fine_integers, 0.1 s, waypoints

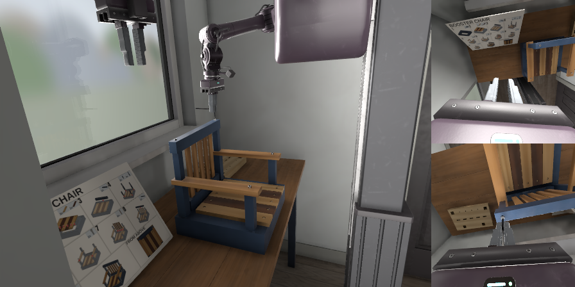R 455 -250 384, 7 -1 -100, 13 99 0, 5. L 402 238 576, 0 0 -100, -24 -97 0, 20. Base. Camera 12 694 546, 41 -87 -29, -91 -41 -7
45515,-25021,38447,1980,30678,-128,451,40247,23828,57553,31161,-3830,-1,2049,0,0,0

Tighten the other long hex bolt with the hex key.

45486,-25022,38422,20,30747,-61,415,40239,23828,57556,31154,-3829,-1,2049,62,-42,2
